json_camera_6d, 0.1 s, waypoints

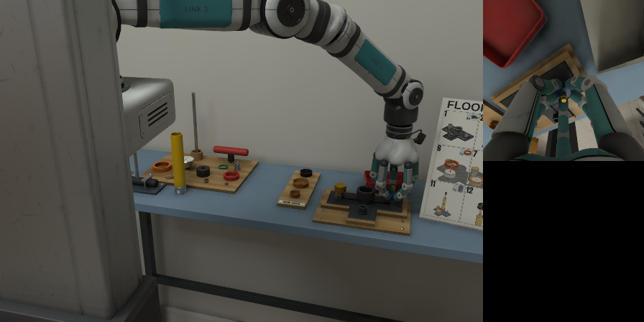R 373 77 1220, 2 92 39, -26 38 -89, 21, tips 0 -18 147, 18 -6 146, 12 15 147, -11 14 146, -17 -5 147. Base. Camera 1356, -2 -92 -38
{"arm": {"position": [0.373, 0.077, 1.220], "rotation": [0.965, 0.084, -0.249, -0.262, 0.376, -0.889], "gripper": 0.021, "thumb": [0.000, -0.018, 0.147], "index": [0.018, -0.006, 0.146], "middle": [0.012, 0.015, 0.147], "ring": [-0.011, 0.014, 0.146], "little": [-0.017, -0.005, 0.147]}, "base": [0.000, 0.000, 0.000]}

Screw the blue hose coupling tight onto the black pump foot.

{"arm": {"position": [0.373, 0.077, 1.220], "rotation": [0.976, 0.068, -0.209, -0.219, 0.379, -0.899], "gripper": 0.007, "thumb": [0.000, -0.015, 0.145], "index": [0.014, -0.005, 0.144], "middle": [0.010, 0.011, 0.145], "ring": [-0.009, 0.011, 0.145], "little": [-0.012, -0.005, 0.145]}, "base": [0.000, 0.001, 0.000]}
